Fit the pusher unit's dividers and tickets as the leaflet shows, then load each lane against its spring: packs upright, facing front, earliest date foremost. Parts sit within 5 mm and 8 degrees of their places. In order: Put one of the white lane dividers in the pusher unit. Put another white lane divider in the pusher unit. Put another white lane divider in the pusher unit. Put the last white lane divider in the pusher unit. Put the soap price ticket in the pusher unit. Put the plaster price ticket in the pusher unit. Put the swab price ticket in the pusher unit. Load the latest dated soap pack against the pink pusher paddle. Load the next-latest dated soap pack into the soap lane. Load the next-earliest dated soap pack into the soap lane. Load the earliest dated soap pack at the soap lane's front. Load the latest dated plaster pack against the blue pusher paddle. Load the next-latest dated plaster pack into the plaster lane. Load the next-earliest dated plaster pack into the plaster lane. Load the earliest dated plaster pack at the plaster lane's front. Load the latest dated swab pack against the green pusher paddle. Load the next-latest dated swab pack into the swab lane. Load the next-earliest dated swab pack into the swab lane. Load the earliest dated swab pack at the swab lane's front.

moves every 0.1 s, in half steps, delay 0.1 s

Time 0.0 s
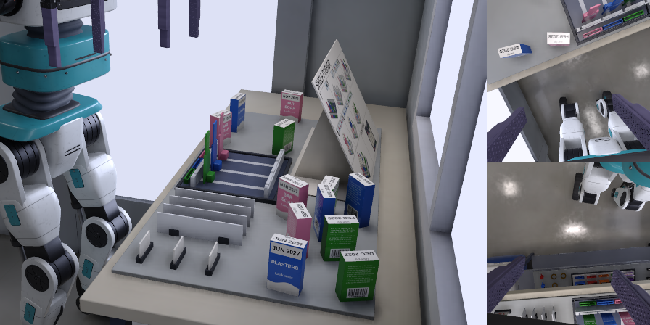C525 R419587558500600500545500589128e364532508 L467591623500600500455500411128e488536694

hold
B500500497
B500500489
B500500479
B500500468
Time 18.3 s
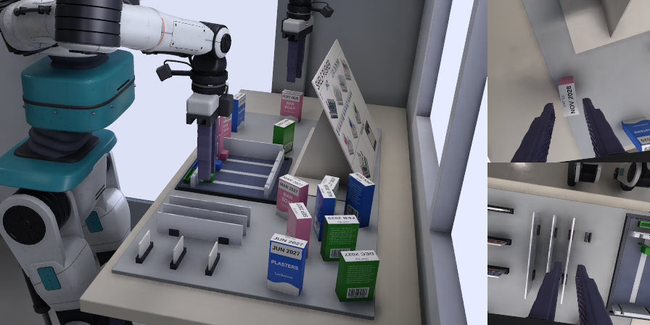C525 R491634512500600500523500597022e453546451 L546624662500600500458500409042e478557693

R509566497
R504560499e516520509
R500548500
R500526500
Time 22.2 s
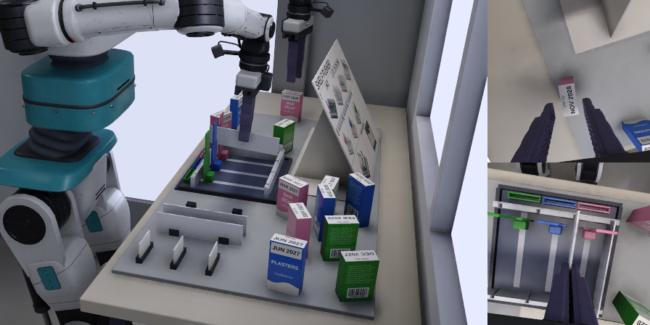C525 R510637574494600501523500597002e485549506 L547624662500600500458500409042e478557693

hold
R500512500
R500522500
R500524500
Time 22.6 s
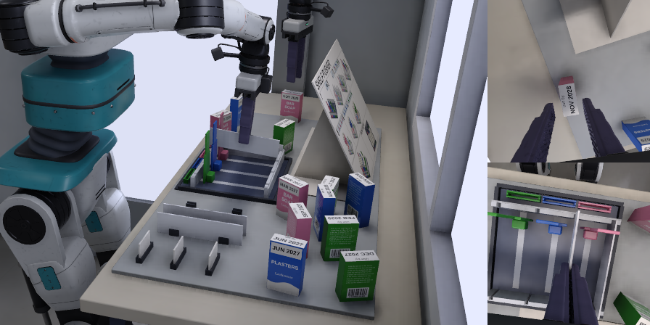C525 R510639574494600501523500597002e486549506 L547624662500600500458500409042e478557693

R502518499
R504510499
R507504498
R505506497499500496500
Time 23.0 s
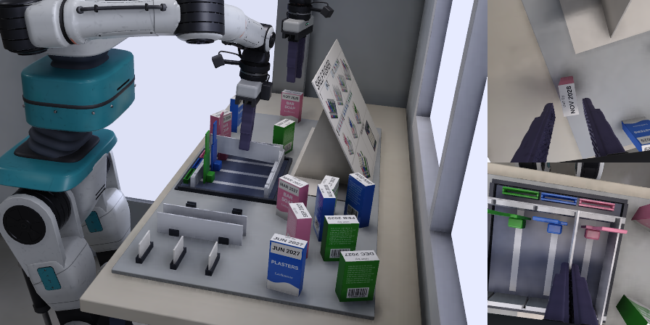C525 R511642573494600501523500597002e486552507 L547624662500600500458500409042e478557693

R502510499498500491500
R502512499498500491500
R502516501498500493500
R500518500
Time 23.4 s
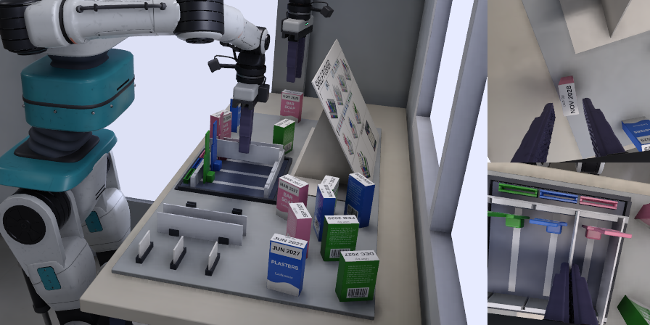C525 R511644573498600501523500597002e486551507 L546624662500600500458500409042e478557693

R498520499
R498520499
R500516500
R500508500
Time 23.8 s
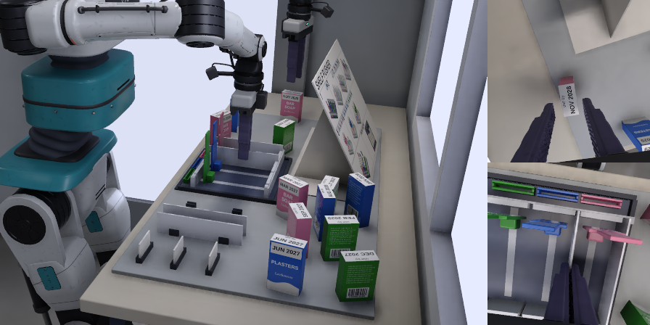C525 R511648573500600500523500597002e486554508 L547624662500600500458500409042e478557693

hold
hold
R498504499500500500512
hold
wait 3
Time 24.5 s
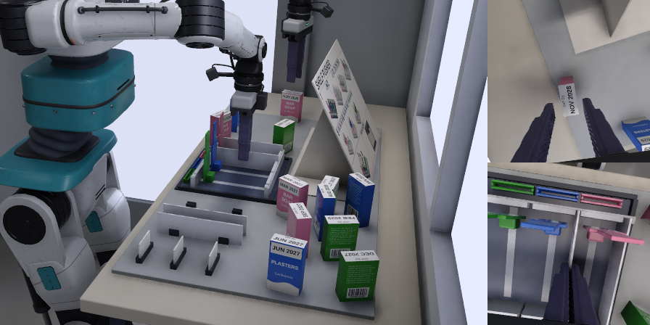C525 R510649573500600500523500597012e486554508 L547624662500600500458500409042e478557693

hold
R500484500
R500456500
R500432494500500500508
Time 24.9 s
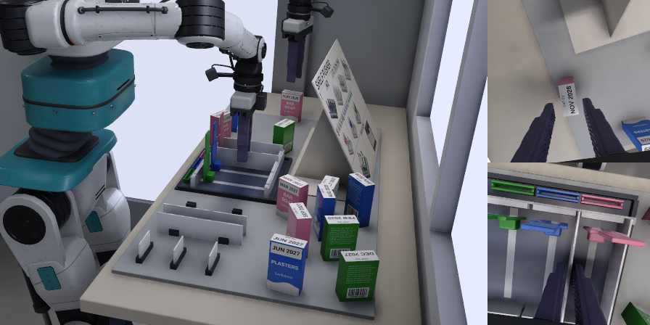C525 R510648573500600500523500597014e486553507 L547624662500600500458500409042e478557693

R495418482
R486430456e485452452
R477460424e478460427
R472486400
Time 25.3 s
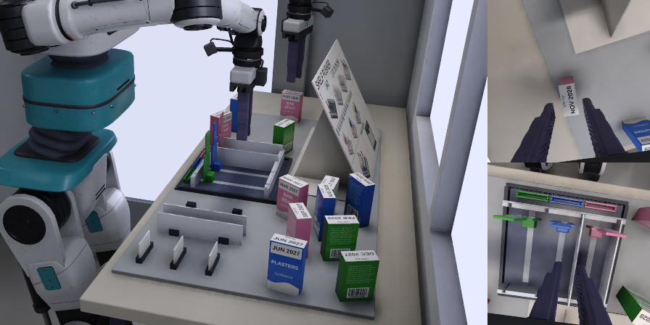C525 R508631566500600500523500597022e482541496 L547624662500600500458500409042e478557693

R469496390
R467500388
R465502387
R467500388e439494406
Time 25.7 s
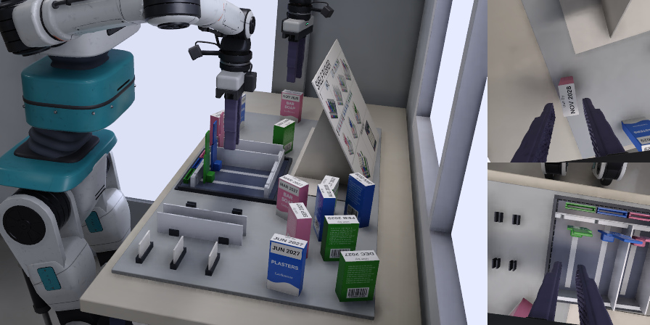C525 R501630542500600501523499597022e472540472 L547624662500600500458500409042e478557693

R465500387e431498412
R467502388e422504414
R467502390
R471500403
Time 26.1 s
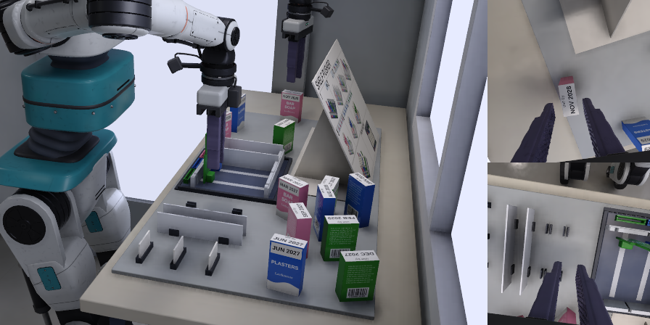C525 R493630517500600501523499597022e453541453 L547624662500600500458500409042e478557693

R478500427
R489500455
R496500480
hold
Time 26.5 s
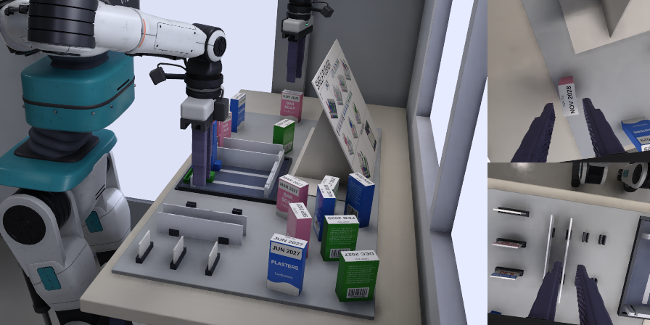C525 R488630504500600501523499597022e444543446 L547624662500600500458500409042e478557693

hold
R506528500
R511554497
R511566497e522518509
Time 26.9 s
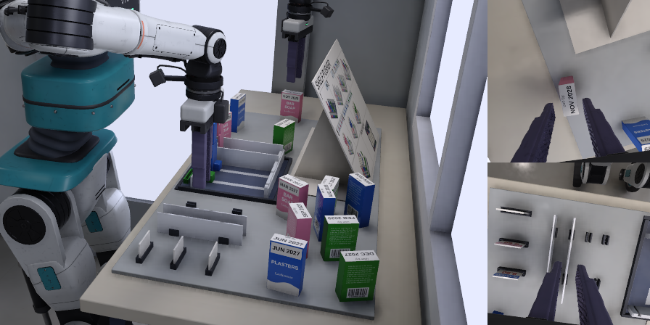C525 R489632503500600500523500597022e444544446 L546624662500600500458500409042e478557693

R509566498
R504560499499502498500
R500550500
R500526500
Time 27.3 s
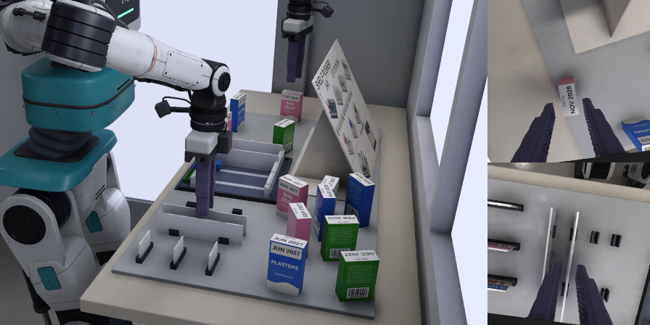C525 R490647503500600499523501597022e449549448 L547624662500600500458500409042e478557693

R500508500
hold
R500500500500500500478
hold
hold
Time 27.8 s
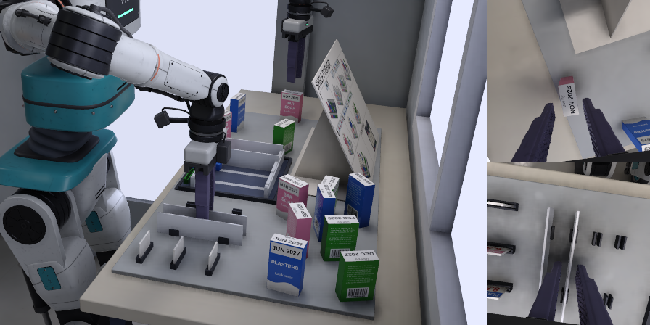C525 R490650503500600499524501597022e450551448 L547624662500600500458500409042e478557693

hold
hold
hold
hold
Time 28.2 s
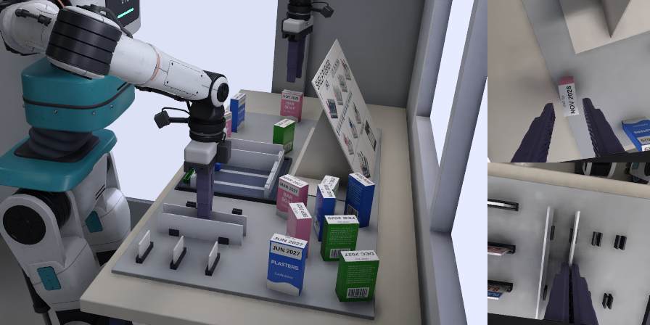C525 R491650503500600499524501597002e450551448 L547624662500600500458500409042e478557693

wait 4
R500466500
R502432501
R506408508
R514400521e501456511
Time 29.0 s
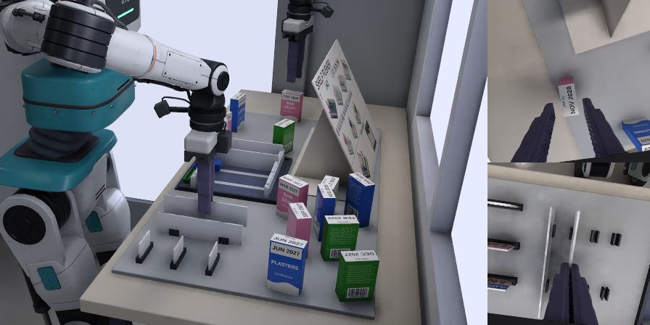C525 R491640503501600499524500597002e447546447 L547624662500600500458500409042e478557693

R538424547501500502500e537456536
R559458574501500504500e575468564
R573482591e588484581
R575496598501500502500e586496589
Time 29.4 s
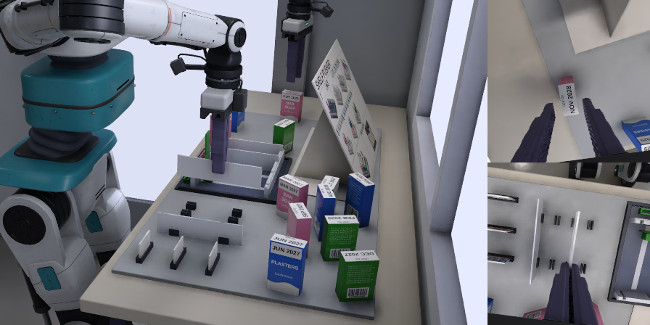C525 R501626515498600500524501597002e461539460 L547624662500600500458500409042e478557693

R564500605e578504595
R554500611502498501500e567506598
R540502615
R525502612502500501500
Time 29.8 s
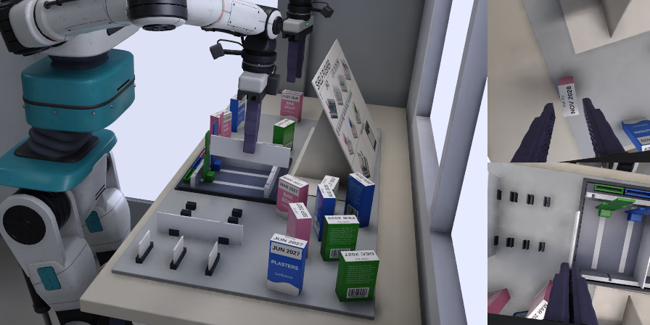C525 R513625536496600500523501597002e474539476 L547624662500600500458500409042e478557693

R498502589
R471504560502500501500
R454516534
R447534517
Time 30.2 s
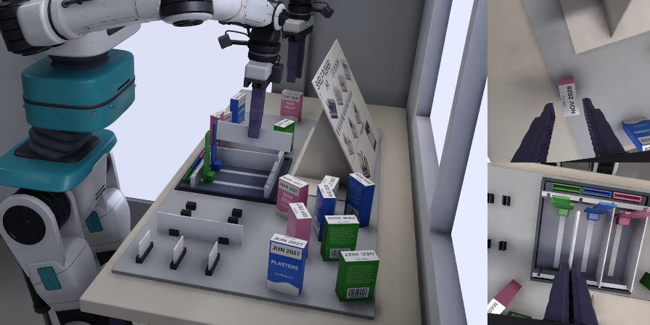C525 R514626555495600500523501597002e481541492 L547624662500600500458500409042e478557693

R465550506e504512501
R489554503
R498534499
R501510498
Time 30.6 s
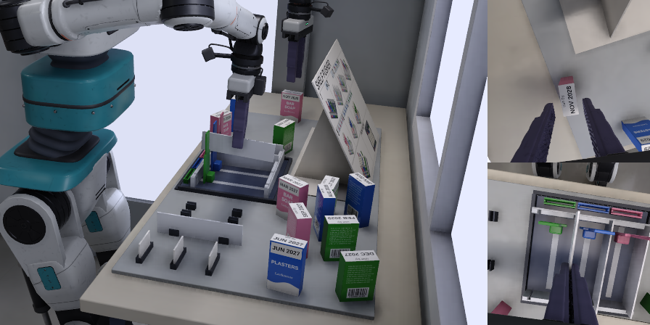C525 R506636558495600501523500597002e482543492 L547624662500600500458500409042e478557693

hold
R500500500
R500502500
R500510500
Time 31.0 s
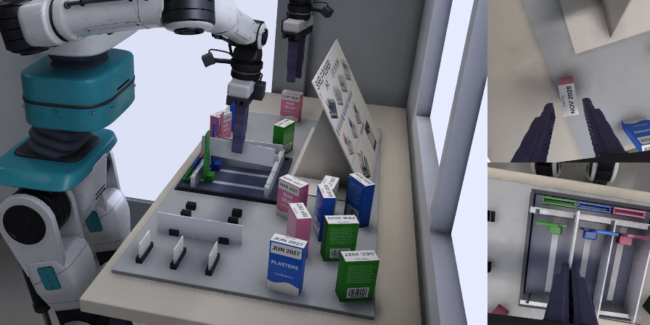C525 R506637558495600501523500597002e482544492 L547624662500600500458500409042e478557693

R501520498
R501522498
R502518501
R506510500
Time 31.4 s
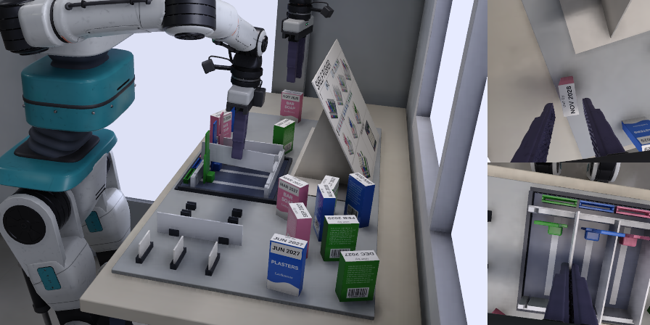C525 R506641558495600501523500597002e483546492 L547624662500600500458500409042e478557693

R509506498
R504506499499500498500
R504508499498500493500
R502512499498500491500
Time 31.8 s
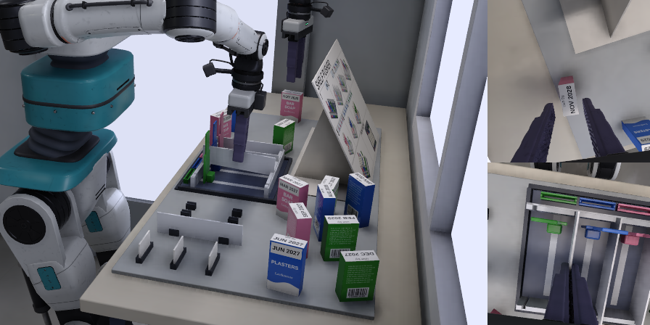C525 R507643558496600500523501597002e483547493 L546624662500600500458500409042e478557693

R502516499500500492500
R500518500
R500520500
R500520500
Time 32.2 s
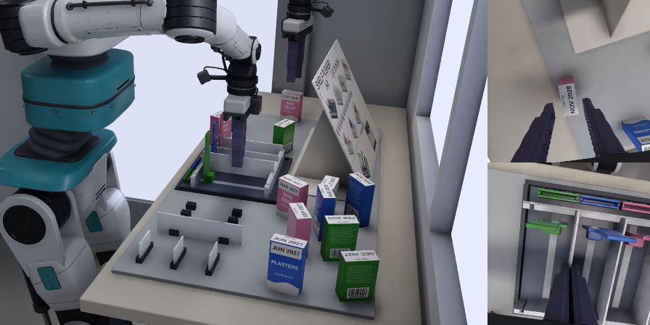C525 R507647558500600500523500597002e483548493 L547624662500600500458500409042e478557693

R498516499498500499500
R498508499
hold
hold
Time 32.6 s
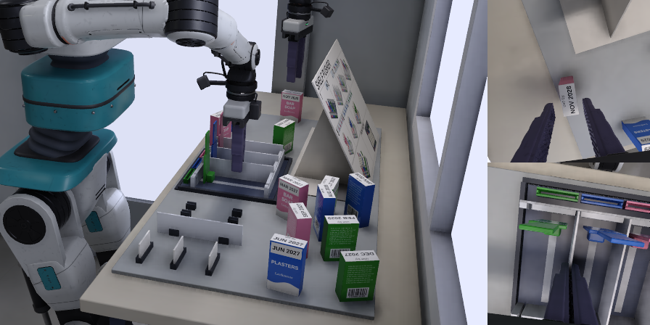C525 R507649558500600500523500597002e483549494 L547624662500600500458500409042e478557693

R500502500500500500512
hold
hold
hold
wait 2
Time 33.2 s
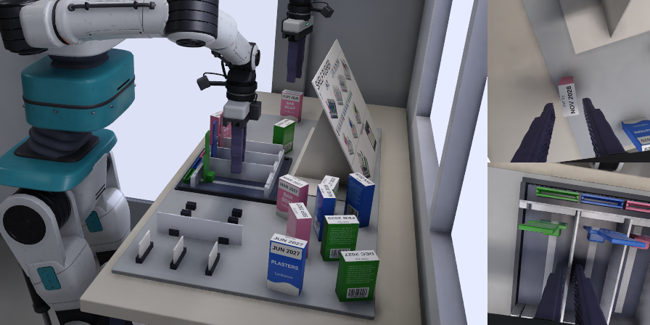C525 R507649558500600500523500597014e483550494 L547624662500600500458500409042e478557693

R500482500
R500452500
R497428491500500500508
R493418475e479448466
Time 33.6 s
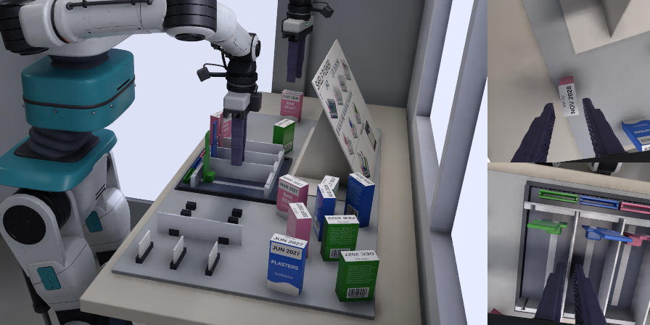C525 R507642558501600500523500597014e483547493 L547624662500600500458500409042e478557693

R485432447e469452445
R474464413e458472416
R467488390e447488400
R463498382e437496397
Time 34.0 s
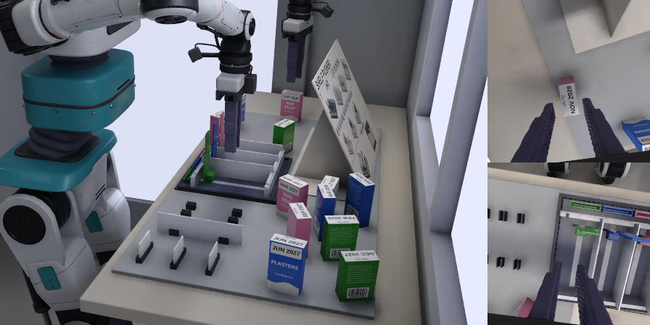C525 R501630539501600500523500597022e472537474 L547624662500600500458500409042e478557693

R463500380e428504401
R463500380e418506406
R463502380e409512414
R465502381e401518420
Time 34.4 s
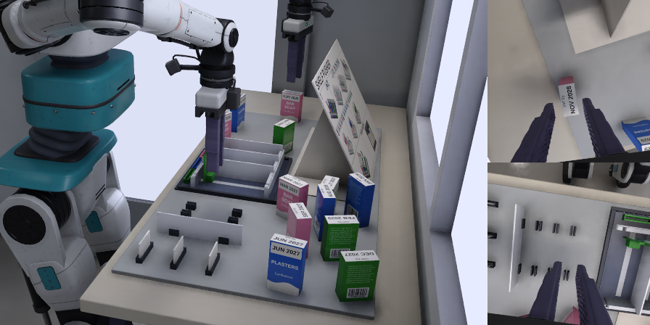C525 R493630516501600500523499597022e458538458 L547624662500600500458500409042e478557693

R469502395e408522437
R475502417e427520457
R484502449
R494500479
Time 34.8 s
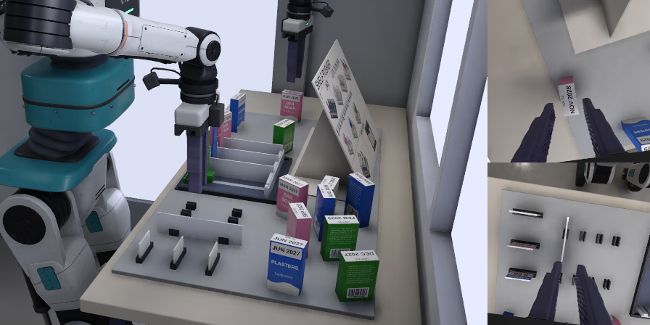C525 R486630496501600500523499597022e438543443 L547624662500600500458500409042e478557693

R499500496499502502500
R502500499
hold
hold
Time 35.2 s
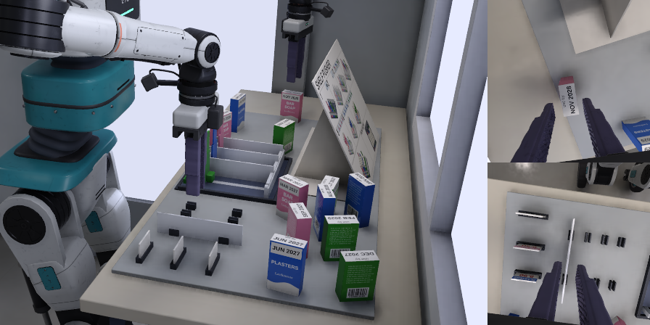C525 R486630494500600500524500597022e435543442 L547624662500600500458500409042e478557693

R504526499
R511554497
R512566495e518534501
R509566497e516536501
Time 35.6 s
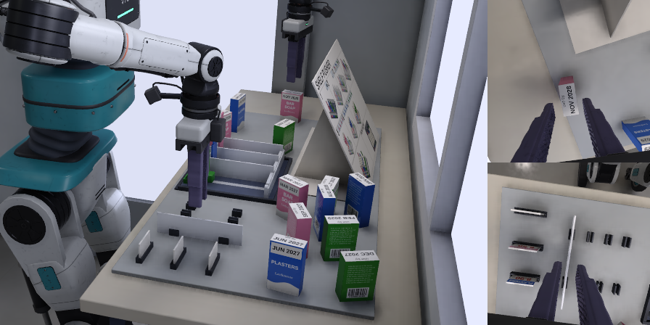C525 R488638494500600500524500597022e438545443 L547624662500600500458500409042e478557693

R504560499
R502548501
R500528500
R501508498500498500500
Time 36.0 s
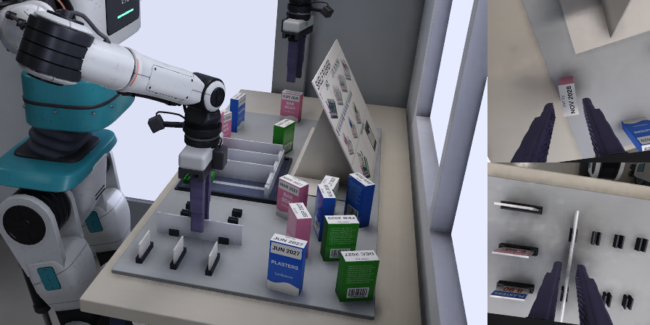C525 R488650494499600500524500597022e442552443 L547624662500600500458500409042e478557693

hold
R500498500500500500478
hold
hold
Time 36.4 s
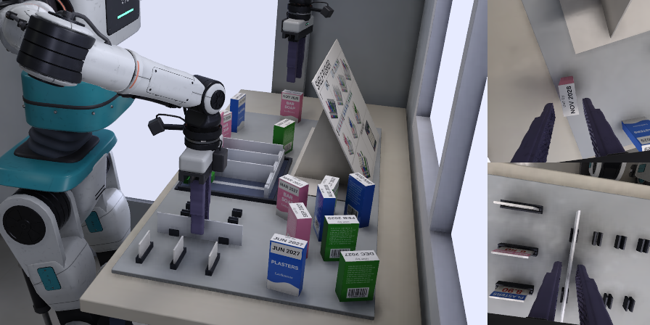C525 R489650494499600500523500597022e442552444 L547624662500600500458500409042e478557693

hold
hold
hold
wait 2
R504478514
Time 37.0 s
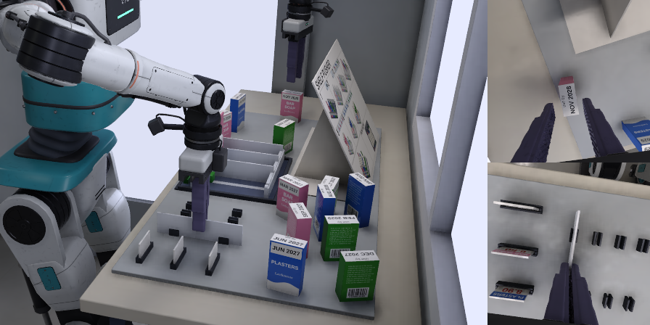C525 R489650494499600500523500597002e442552443 L547624662500600500458500409042e478557693

R509460534
R520462573502500501500
R530472609505500504500e584480559
R532480616503500505500e596480577
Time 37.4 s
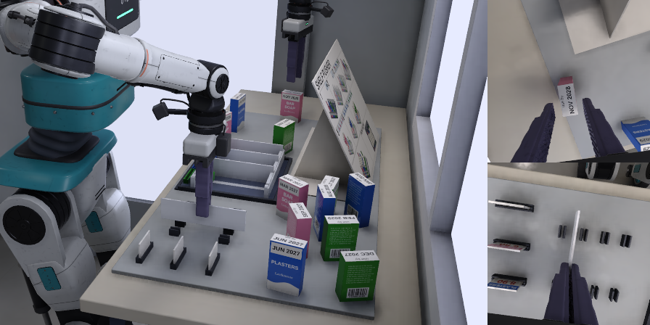C525 R491644501499600499523501597002e448549447 L546624661500600500458500409042e478557693

R534480617503500503500
R532480616503500503500
R528480613501500504500
R524484593501500502500
